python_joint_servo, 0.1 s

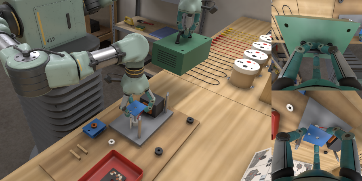R joints 89 14 -90 90 -123 106 133, 501 5 116, -1 5 -100, 0 100 5, 63, tips 0 -39 146, 34 19 146, -35 19 146. L joints 121 49 -106 91 -111 121 -60, 501 317 295, 0 0 -100, 50 -86 0, 0, tips 0 4 146, 5 -5 146, -5 -4 147. Torso joints 333. Base. Camera 869 -458 632, -50 63 -60, 77 63 2
right.servo_j([1.561, 0.236, -1.563, 1.570, -2.152, 1.847, 2.315])
right.gripper.move(0.063)
right.move_thumb(0.000, -0.039, 0.146)
right.move_index(0.034, 0.019, 0.146)
right.move_middle(-0.035, 0.019, 0.146)
left.servo_j([2.115, 0.852, -1.843, 1.591, -1.945, 2.110, -1.052])
left.gripper.move(0.000)
left.move_thumb(0.000, 0.004, 0.146)
left.move_index(0.005, -0.005, 0.146)
left.move_middle(-0.005, -0.004, 0.147)
torso.move(0.333)
base.move(0.000, 0.000, 0.000)

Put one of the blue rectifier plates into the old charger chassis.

right.servo_j([1.543, 0.236, -1.567, 1.572, -2.165, 1.831, 2.325])
right.gripper.move(0.048)
right.move_thumb(0.000, -0.038, 0.146)
right.move_index(0.031, 0.018, 0.146)
right.move_middle(-0.031, 0.018, 0.146)
left.servo_j([2.118, 0.850, -1.843, 1.590, -1.944, 2.114, -1.053])
left.gripper.move(0.048)
left.move_thumb(0.000, -0.026, 0.123)
left.move_index(-0.030, 0.017, 0.111)
left.move_middle(0.031, 0.018, 0.110)
